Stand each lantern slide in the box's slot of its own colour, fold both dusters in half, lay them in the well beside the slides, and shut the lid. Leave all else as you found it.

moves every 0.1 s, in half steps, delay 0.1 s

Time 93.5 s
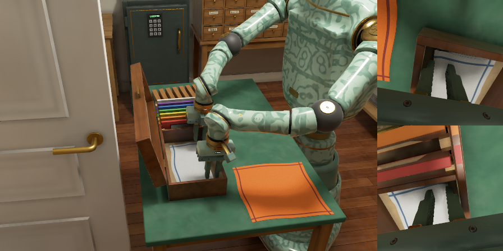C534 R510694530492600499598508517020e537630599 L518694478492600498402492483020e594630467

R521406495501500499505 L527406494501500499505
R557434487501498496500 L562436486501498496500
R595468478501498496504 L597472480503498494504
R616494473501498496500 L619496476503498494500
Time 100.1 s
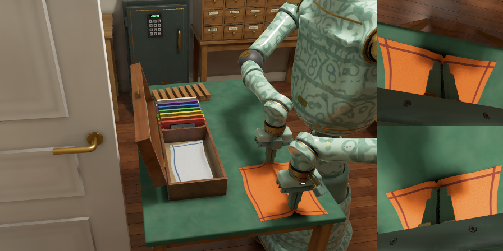C534 R570698502500600499599500515002e554637573 L578698449499600500401500486002e643621424

R499394504 L501392499
R497390506 L499388499
R492392509 L492392503500500500500
R471400520502500504500 L474400517500500503500
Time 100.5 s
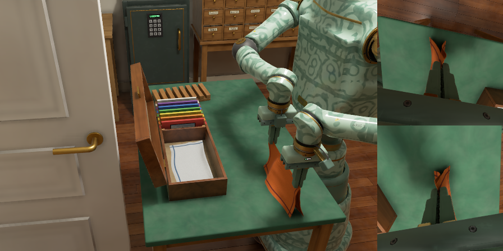C534 R569676503500600499599501515002e548623572 L577676450499600500401499486002e644613422

R449414535502500507500 L453414531497500506500
R429442549499498510500e460460550 L431440546496498510500
R413466557501498511500e463484561 L418466555498498511500
R407484561501498514500 L409484558496498513500
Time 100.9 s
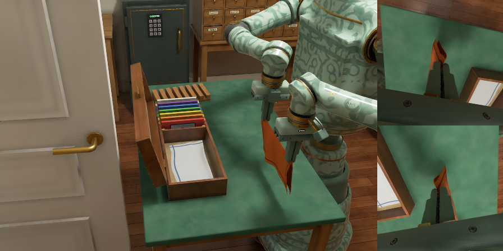C534 R558660510494600498599506515002e539614581 L566661457494600500401494486002e631614424

R407492561501498514500 L408490560495498514500
R407496561499500516500 L408492560497498516500
R405496560498500514500 L408494560497498516500
R404496556499498516500e489514563 L405494554497498516500
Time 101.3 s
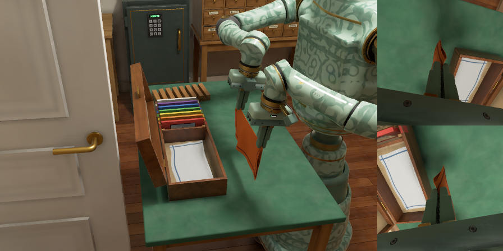C534 R537659522484599497597516516002e534615596 L546659470485599498402485485002e611618431

R404496546499498516500e495518550 L404496546497498516500
R402498530498500517500 L402496530497498519500
R400500515498500520500 L402498513497498521500
R402502500497500521500 L404498499495498523500
